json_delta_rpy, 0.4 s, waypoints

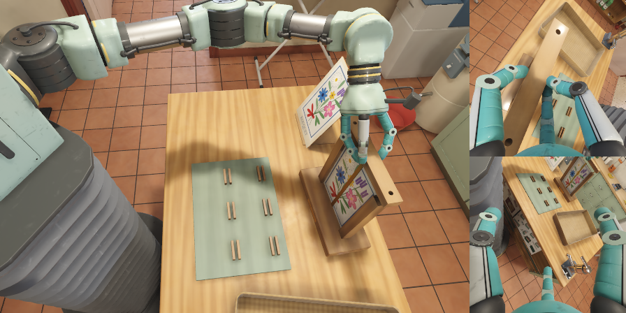R 329 -236 373, 24 80 -55, 96 -27 3, 142, tips 0 -82 147, 71 41 147, -71 41 147. L 650 412 296, 41 -53 -74, 2 -81 59, 19, tips 0 5 146, 35 -20 146, -5 -4 147. Base. Camera 565 -2 802, -25 48 -84, 88 48 1

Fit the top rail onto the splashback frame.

{"right": {"position": {"x": 0.0, "y": -0.3, "z": -0.1}}, "left": {"position": {"x": 0.5, "y": -0.3, "z": -3.3}, "grip": 0.11, "thumb": {"thumb_x": 0.0, "thumb_y": -15.0, "thumb_z": -8.9}, "index": {"index_x": -18.3, "index_y": 10.9, "index_z": -5.4}, "middle": {"middle_x": 19.8, "middle_y": 13.2, "middle_z": -14.5}}, "base": {"forward": 0.1, "left": 0.3, "turn_left": 0.0}}
